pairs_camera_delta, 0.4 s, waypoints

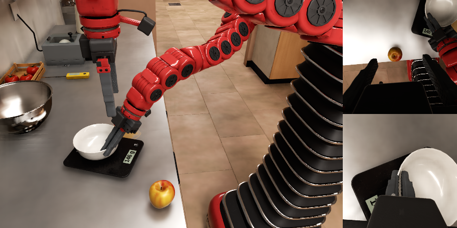R -197 111 784, -56 80 23, -68 -60 42, 4. L -124 -33 548, 0 81 58, -12 -58 81, 80. Camera 614, 0 -82 -58

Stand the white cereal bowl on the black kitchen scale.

R: position x=+0 y=+0 z=+0 rotation rx=+0.0 ry=+0.5 rz=+0.3 grip=+36 | L: position x=+0 y=+0 z=+0 rotation rx=-0.1 ry=+0.0 rz=+0.1
